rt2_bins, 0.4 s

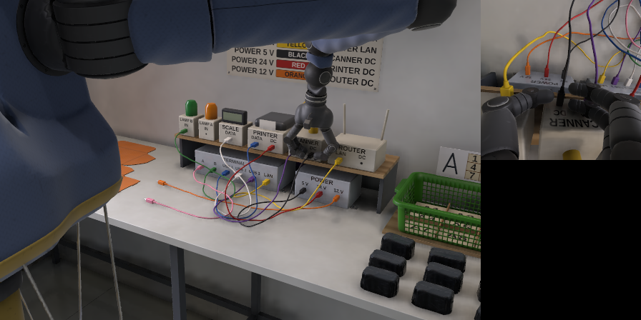R 797 -370 155, 14 8 -99, 1 100 9, 23, tips 0 -23 159, 15 21 160, -15 24 160. Base. Camera -550 -763 662, 85 39 -35, 42 -91 0

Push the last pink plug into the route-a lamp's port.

0 100 131 149 128 128 128 220 128 128 128 128 128 128 128 126 128 128 128 128
